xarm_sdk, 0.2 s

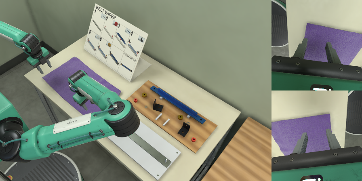R 448 -163 74, 11 1 -99, -99 -1 -11, 48. L 446 212 75, 11 0 -99, 99 0 11, 48. Base. Camera 59 -847 1131, 45 42 -79, 67 -74 -1
right.set_servo_cartesian([448.4, -163.2, 74.0, -174.0, 0.2, -89.3])
right.set_gripper_position(373)
left.set_servo_cartesian([446.1, 211.7, 74.7, 173.9, -0.1, 90.1])
left.set_gripper_position(368)
base.move(0.0, 0.0, 0.0)

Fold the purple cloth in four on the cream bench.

right.set_servo_cartesian([438.6, -166.3, 50.8, -174.0, 0.2, -89.3])
left.set_servo_cartesian([441.0, 215.2, 51.3, 173.9, -0.1, 90.1])
base.move(0.1, 0.0, 0.0)
